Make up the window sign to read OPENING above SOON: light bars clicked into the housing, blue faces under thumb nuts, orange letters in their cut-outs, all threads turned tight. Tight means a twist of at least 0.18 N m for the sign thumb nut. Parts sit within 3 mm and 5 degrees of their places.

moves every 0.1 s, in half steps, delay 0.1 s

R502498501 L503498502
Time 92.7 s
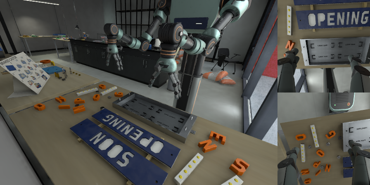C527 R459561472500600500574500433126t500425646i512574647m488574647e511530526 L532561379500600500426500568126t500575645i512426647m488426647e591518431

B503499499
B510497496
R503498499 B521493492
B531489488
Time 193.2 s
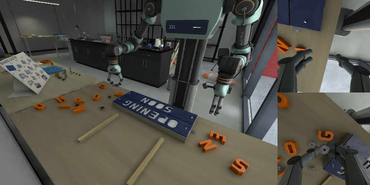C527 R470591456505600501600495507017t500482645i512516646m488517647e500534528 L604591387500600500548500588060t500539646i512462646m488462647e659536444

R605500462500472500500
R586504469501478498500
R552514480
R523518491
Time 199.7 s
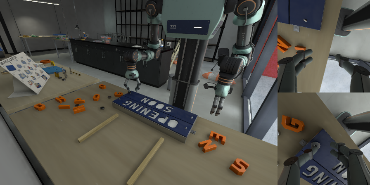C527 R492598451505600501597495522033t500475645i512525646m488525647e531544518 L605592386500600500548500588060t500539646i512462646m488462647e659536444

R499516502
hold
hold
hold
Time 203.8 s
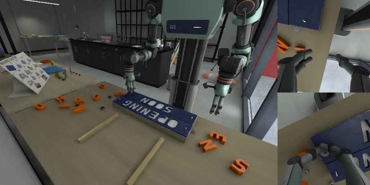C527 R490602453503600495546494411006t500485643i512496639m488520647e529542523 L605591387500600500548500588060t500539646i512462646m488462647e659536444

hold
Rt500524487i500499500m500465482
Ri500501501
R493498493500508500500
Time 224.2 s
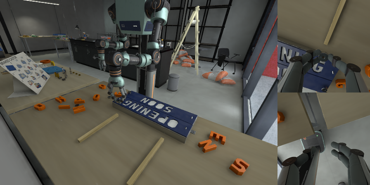C527 R418591550500600500440500580038t500472645i512527646m488527646e466539614 L478592403504600499405504530018t500519645i512485646m488484647e528542463

L616498453498470499500
L613498453500470500500i500508497
L610498454500472500500
L610498454500472500500
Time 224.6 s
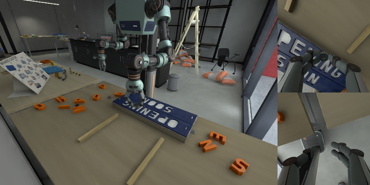C527 R418591550500600500440500580038t500472645i512527646m488527646e465539614 L503591392505600500400505509018t500519645i512484646m488484647e550537454

L613498453500472500500
L612498455500472500500
L613496453498472499500
L613496453498470499500
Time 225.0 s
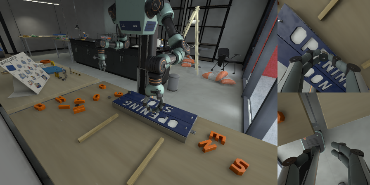C527 R418591550500600500440500580038t500472645i512527646m488527646e465539614 L530592380505600501401505485018t500519645i512484646m488484647e571524446

L612498455500470500500
L607498456500474500500
L597500459498478499500
L567508472498486499500
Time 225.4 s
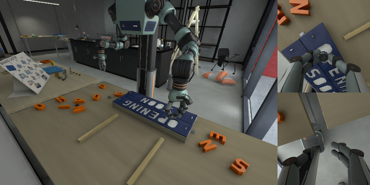C527 R419591550500600500440500580038t500472645i512527646m488527646e465539614 L551592371504600502406505467018t500519645i512484646m488484647e576517442

L535516487t500490496i500507497
L511512498t500488496i500508497m500511496
Lt500491497i500506498m500509497
L499496504
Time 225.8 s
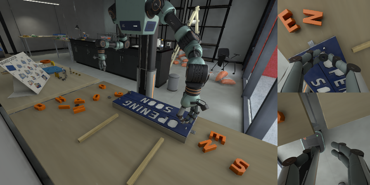C527 R419591550500600500440500580038t500472645i512527646m488527646e465539614 L561595366504600502408505461018t500519645i512484646m488484647e574515440

hold
L502498501
L504506493
L505516489
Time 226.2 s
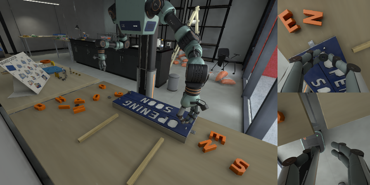C527 R419591550500600500440500580038t500472645i512527646m488527646e465539614 L561595366505600502408505461018t500519645i512484646m488484647e574515440

L503518492
L501514498
L501510503
L499508504
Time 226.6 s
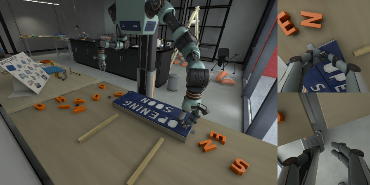C527 R418591550500600500440500580038t500472645i512527646m488527646e466539614 L562599364504600502408505461018t500519645i512484646m488484647e570517438

L499508504
L501508503
L501504503t500489496m500510496
Li500507498
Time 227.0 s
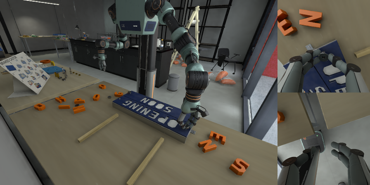C527 R419591550500600500440500580038t500472645i512527646m488527646e466539614 L562601364505600502408505461018t500519645i512484646m488484647e568518438

Lt500488495i500508497m500510496
hold
Lt500491497i500506498m500508497
L503496507t500497499i500502499m500503499
L506492506t500501500i500499500m500499500
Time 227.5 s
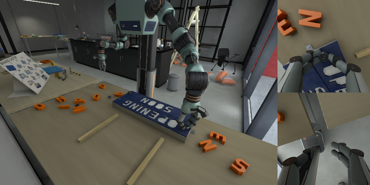C527 R418591550500600500440500580038t500472645i512527646m488527646e465539614 L562601364505600502408505461019t500520645i512485646m488484647e568518438

L507492507501500498500t500502500i500497500m500497500
L506490509t500502500i500496500m500496500
L507492514t500502499i500495500m500495500
L510494521t500503499i500493500m500492500
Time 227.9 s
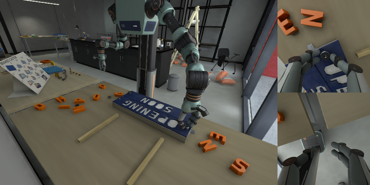C527 R418591550500600500440500580038t500472645i512527646m488527646e466539614 L563600365505600503408506461027t500525646i512482646m488482647e569517439

L520496535t500502499
L531498540
L543498522t500497499
L547496491t500495499i500499501
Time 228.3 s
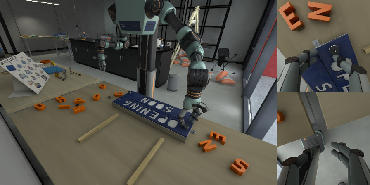C527 R418591550500600500440500580038t500472645i512527646m488527646e466539614 L567600372505600503408506461040t500532646i512476646m488475647e578516443

L529496457498498499500t500495499
L501496441i500499500
L468500457
L452498482
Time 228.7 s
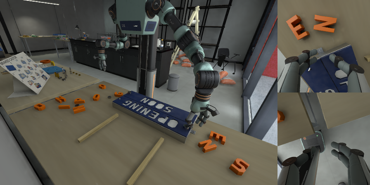C527 R419591549500600500440500580038t500472645i512527646m488527646e466539614 L571600363506600503408506460030t500522643i512475647m488474647e569515437

L453496517t500506502
L465498549t500509503
L500502565t500507502
L533504551
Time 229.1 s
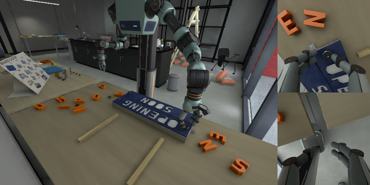C527 R418592550500600500440500580038t500472645i512527646m488527646e465539614 L564600369506600502408506460040t500532646i512475646m488475647e576517442

L546500514t500499500
L542500477t500497500
L519500450t500497500
L490500440
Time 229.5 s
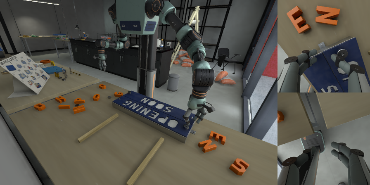C527 R419591551500600499440500580038t500472645i512527646m488527646e465539614 L573600370506600502408506461036t500527645i512475646m488474647e578515443

L462500463
L448498492t500506501
L455498528t500507501
L475498558t500507501
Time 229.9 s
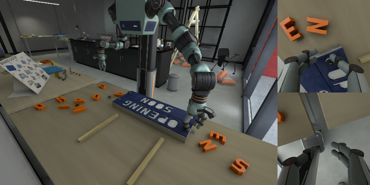C527 R418591549500600500440500580038t500472645i512527646m488527646e465539614 L565601363506600502408506460038t500529646i512475646m488474647e569517438

L512496558
L537496539t500498500
L545498501t500496500
L538500468t500495500
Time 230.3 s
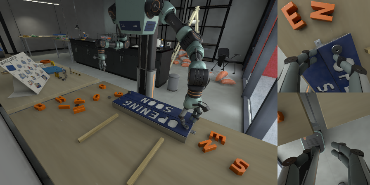C527 R419591550500600500440500580038t500472645i512527646m488527646e466539614 L569600372506600502408506461042t500533646i512475646m488474647e579515444

L513498444t500497500
L481500446
L457500471
L447498503t500505501
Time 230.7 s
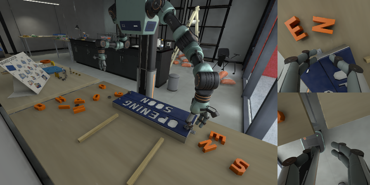C527 R419591549500600500440500580038t500472645i512527646m488527646e466539614 L571601363506600503408506460031t500523645i512475646m488474647e570515437

L459496535t500507501
L482496563t500506501
L509484552
L515474524t500497499
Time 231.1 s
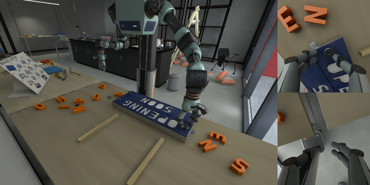C527 R418592550500600500440500580038t500472645i512527646m488527646e465539614 L564600370506600502408507460041t500532646i512475646m488474647e574517441

L495480482t500497499
L473496453t500496499
L471512461
L484522487
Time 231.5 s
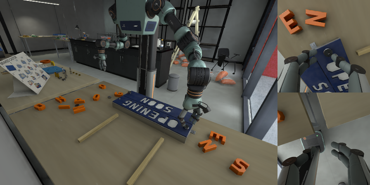C527 R419591550500600500440500580038t500472645i512527646m488527646e466539614 L563598365505600502408506460037t500528645i512475646m488474647e573516440

L498514503
hold
hold
hold
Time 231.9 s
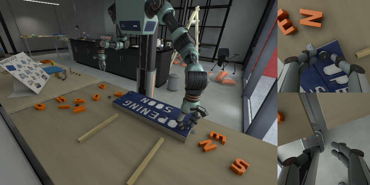C527 R419591550500600500440500580038t500472645i512527646m488527646e465539614 L562601365506600502408506461036t500527645i512475646m488474647e568518438

hold
hold
L496498502
L495496504
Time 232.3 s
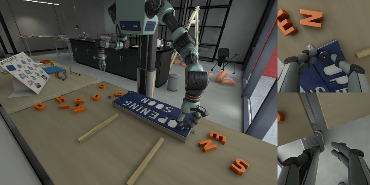C527 R418591550500600500440500580038t500472645i512527646m488527646e465539614 L562601364506600502408506461036t500527645i512475646m488474647e568518438

hold
hold
hold
hold
L499500502500502500500t500496500i500505500m500505500
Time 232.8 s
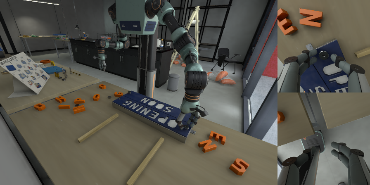C527 R419591550500600500440500580038t500472645i512527646m488527646e466539614 L561601364506600502408506460036t500527645i512475646m488474647e568518438

L502502501500504500500
L502502501500504500500t500496500m500505500
Lt500496500i500505500m500505500
Lt500496500m500505500
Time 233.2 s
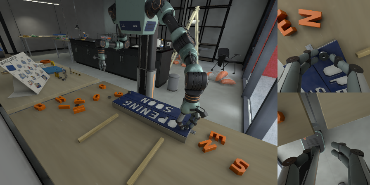C527 R418591550500600500440500580038t500472645i512527646m488527646e465539614 L562602364506600503408506462028t500523645i512479646m488479647e567518438

L501498503500502500500t500496500i500505500m500505500
Lt500496500i500505500m500505500
L501498503500502500500t500501500i500502500m500501500
L501498503500510500500t500489496i500508497m500509496
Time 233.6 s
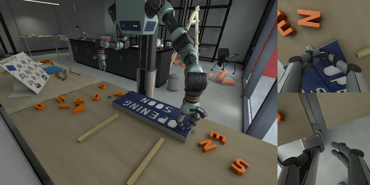C527 R418591550500600500440500580038t500472645i512527646m488527646e465539614 L562602364506600503407506463021t500520645i512483647m488483647e566518438

L501500503500520500500t500476489i500517492m500519492
L501498503499534502500t500468482i500524488m500525488
L501498503497544501500t500469483
L501498503498554499500i500524489
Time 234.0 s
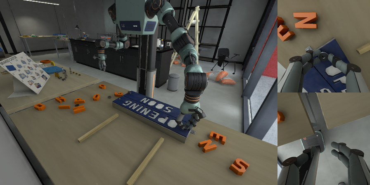C527 R418591550500600500440500580038t500472645i512527646m488527646e465539614 L562602364506600502403506478017t500518644i512485646m488485646e567518438

L501496503500564500500
L501496503500576500500
L501496503500586500500
L501496503500590500500
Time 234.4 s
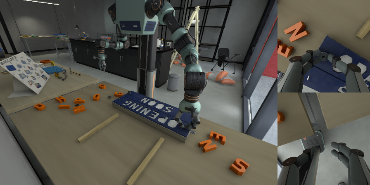C527 R418591550500600500440500580038t500472645i512527646m488527646e465539614 L562602364506600499403506525016t500518644i512484646m488485646e570519440

L499496502500588500500
L499496502500566500500
L499498502500474500500
hold
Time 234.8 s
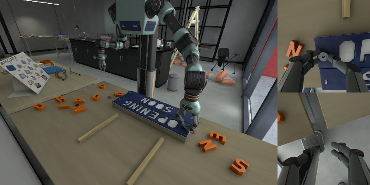C527 R419591550500600500440500580038t500472645i512527646m488527646e465539614 L562602365504600496434506574016t500518644i512484646m488486646e572518441

hold
hold
hold
L501496503500534500500
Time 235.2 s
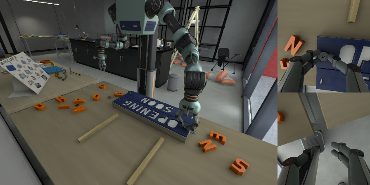C527 R419591550500600500440500580038t500472645i512527646m488527646e465539614 L562602365505600497419506559016t500518644i512484646m488485646e571519441

L501496503500566500500
L501498503500572500500
L499496502500564500500
L499496502500540500500
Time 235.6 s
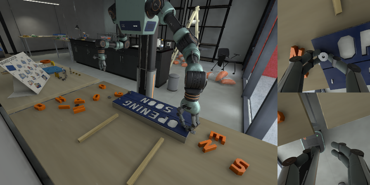C527 R419591550500600500440500580038t500472645i512527646m488527646e465539614 L562602365503600495456506590016t500518644i512484646m488486646e573518442

hold
hold
hold
L499498502499518502500
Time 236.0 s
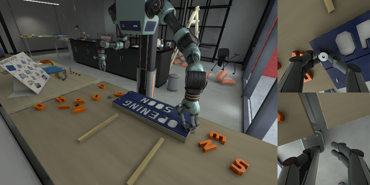C527 R419591550500600500440500580038t500472645i512527646m488527646e465539614 L562602365503600495461506592016t500518644i512484646m488486646e573518442

L499498502499536502500
L499496502500542500500
L499496502500538500500
L498496503500524500500
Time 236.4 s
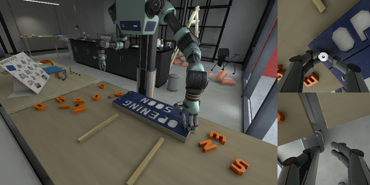C527 R419591550500600500440500580038t500472645i512527646m488527646e465539614 L562602365501600494483506598016t500518644i512484646m488486646e574518442

hold
hold
Lt500477489i500520491m500518492
L499496502503502499500t500492497i500507498m500506498
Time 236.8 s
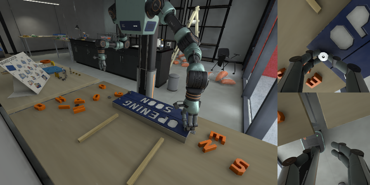C527 R419591550500600500440500580038t500472645i512527646m488527646e465539614 L562602365501600494490506599016t500518644i512484646m488486646e575518442

L499496502504502501500t500501500i500499500m500499500
L499494502504502501500t500502500i500498500m500498500
L498484503504502501500t500502500i500497500m500497500
L498472503504500501500t500503500i500496500m500496500
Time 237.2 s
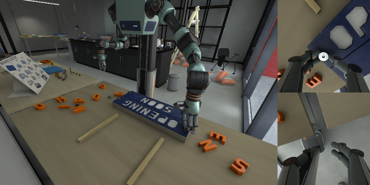C527 R418591550500600500440500580038t500472645i512527646m488527646e465539614 L562601364500600497490503600022t500521645i512481647m488483646e573517441

L501460503504500501500t500508500i500492500m500489500
L502454504t500506501m500491500
L501460503502500501500i500495500
L501474503
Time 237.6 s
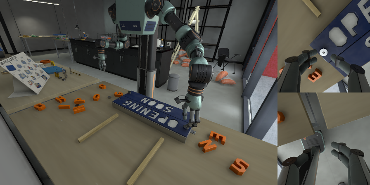C527 R418591550500600500440500580038t500472645i512527646m488527646e466539614 L562593364500600499491501600036t500527645i512474647m488474646e576514440

L501486503t500501500m500499500
L501494503
hold
hold
hold
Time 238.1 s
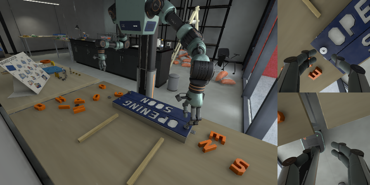C527 R419591550500600500440500580038t500472645i512527646m488527646e465539614 L562591364500600500490500600038t500528645i512473647m488473646e578513440

hold
L501496506
hold
L502496504
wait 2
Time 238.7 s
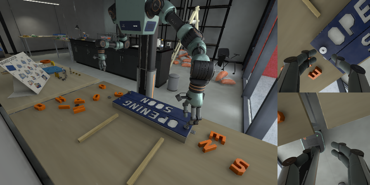C527 R419591550500600500440500580038t500472645i512527646m488527646e465539614 L562591365500600500490500600039t500528645i512473647m488473646e578512440

hold
B496499497
B484498490
B469496479
L505492511 B455494470
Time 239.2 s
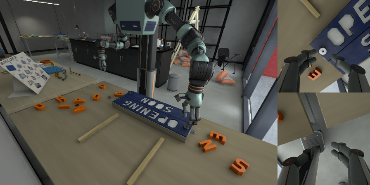C527 R420592554500600500442500581038t500472645i512527646m488527646e472539621 L560592366500600500492500600039t500528645i512473647m488473646e579512444

B448493466
B448494466
B454495470
B466496477
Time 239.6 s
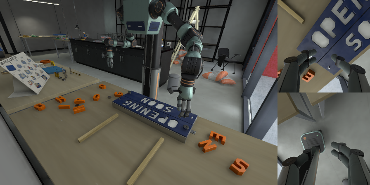C527 R437591583500600499450501587038t500472645i512527646m488527646e493539642 L557590382499600499503501600039t500528645i512473647m488473646e581512454

B484498488
hold
hold
hold
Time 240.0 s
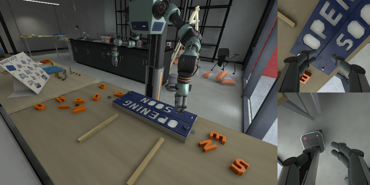C527 R442591590500600499453500588038t500472645i512527646m488527646e497539645 L555591385499600499506501600039t500528645i512473647m488473646e581513456

hold
hold
hold
hold
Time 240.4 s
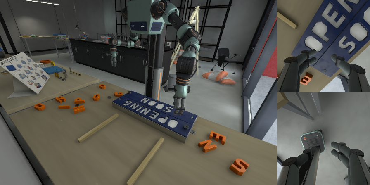C527 R441591589500600500453500588038t500472645i512527646m488527646e497539645 L554591384500600500506500600039t500528645i512473647m488473646e582512456

hold
hold
L495498504t500501500i500499500m500499500
L478496519500494500500i500498500m500498500
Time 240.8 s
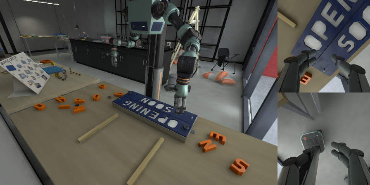C527 R441591589500600500453500588038t500472645i512527646m488527646e497539645 L554591384500600500506500600039t500528645i512473647m488473646e582512456

L454496537498488499500t500501500
L423498557497482501500t500501500
L398498574497478501500
L389496575500476500500
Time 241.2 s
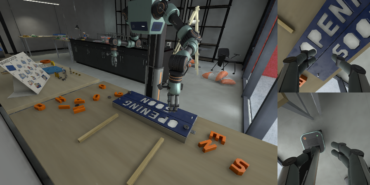C527 R441591589500600500453500588038t500472645i512527646m488527646e497539645 L544591391500600499498501600041t500529645i512471647m488471646e583515459

L387498576500474500500
L387498576498474499500
L387498579498474499500
L390498578499474502500
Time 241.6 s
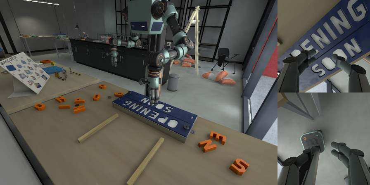C527 R441591589500600500453500588038t500472645i512527646m488527646e497539645 L520591407501600498479502598042t500530645i512471647m488471646e575526465

L390498578499474502500
L388498577498474499500
L388498577498474499500
L391498576500476500500
